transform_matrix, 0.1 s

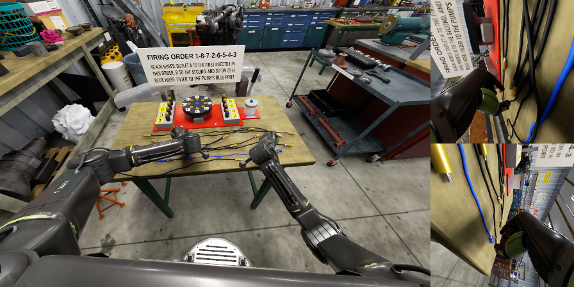R 536 -249 45, 18 -74 -65, 98 21 4, 14, tips 15 26 125, 15 68 126, 6 43 75, -10 40 66, -21 39 60. L 556 238 32, 6 77 -64, -100 9 1, 14, tips 15 -26 124, 15 -67 125, 6 -43 75, -10 -40 66, -21 -39 59. Base. Head 3 49. Camera 103 3 569, 65 4 -76, 6 -100 0
right matrix: -0.102 0.978 0.183 0.536 0.639 0.205 -0.741 -0.249 -0.763 0.042 -0.646 0.045; gripper: 0.014; thumb: 0.015 0.026 0.125; index: 0.015 0.068 0.126; middle: 0.006 0.043 0.075; ring: -0.010 0.040 0.066; little: -0.021 0.039 0.060
left matrix: -0.068 -0.996 0.064 0.556 -0.636 0.093 0.766 0.238 -0.769 0.012 -0.639 0.032; gripper: 0.014; thumb: 0.015 -0.026 0.124; index: 0.015 -0.067 0.125; middle: 0.006 -0.043 0.075; ring: -0.010 -0.040 0.066; little: -0.021 -0.039 0.059
base: 0.000 0.000 0.000
head: 0.056 0.861

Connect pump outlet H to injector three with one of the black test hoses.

right matrix: -0.102 0.978 0.183 0.536 0.638 0.205 -0.742 -0.248 -0.763 0.041 -0.645 0.045; gripper: 0.015; index: 0.014 0.068 0.126
left matrix: -0.069 -0.996 0.064 0.555 -0.636 0.093 0.766 0.239 -0.768 0.012 -0.640 0.032; middle: 0.006 -0.043 0.074; ring: -0.010 -0.040 0.067
base: 0.025 0.035 0.109
head: 0.053 0.861
